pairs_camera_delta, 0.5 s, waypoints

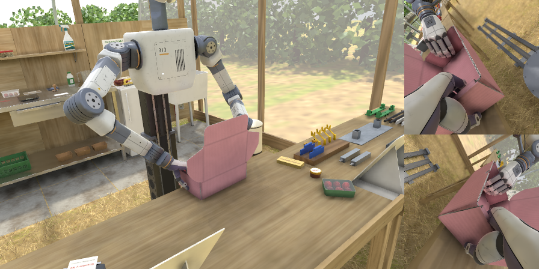R -57 221 1215, 36 93 5, 76 -32 56, 4, tips 14 39 123, 21 57 124, 4 57 124, -13 57 119, -28 58 109. L 128 155 1362, 14 95 27, 80 -27 54, 22, tips 15 -30 123, 21 -67 125, 4 -67 125, -13 -67 121, -27 -67 109. Base. Camera 669, -7 -93 -36

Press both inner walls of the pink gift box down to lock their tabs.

R: position x=+0 y=+5 z=+1 rotation rx=+0.5 ry=+0.0 rz=-0.7 grip=-4 thumb thumb_x=+2 thumb_y=+21 thumb_z=-9 index index_x=-1 index_y=-11 index_z=-5 middle middle_x=+0 middle_y=-6 middle_z=-2 ring ring_x=+1 ring_y=-5 ring_z=-2 little little_x=+1 little_y=-1 little_z=+0 | L: position x=+12 y=-2 z=-7 rotation rx=-16.7 ry=+2.6 rz=-5.6 grip=-22 thumb thumb_x=+2 thumb_y=-23 thumb_z=-7 index index_x=-1 index_y=+15 index_z=-4 middle middle_x=+0 middle_y=+8 middle_z=-2 ring ring_x=+0 ring_y=+4 ring_z=-1 little little_x=+0 little_y=+3 little_z=+0 | base forward=+0 left=+0 turn_left=+0.0
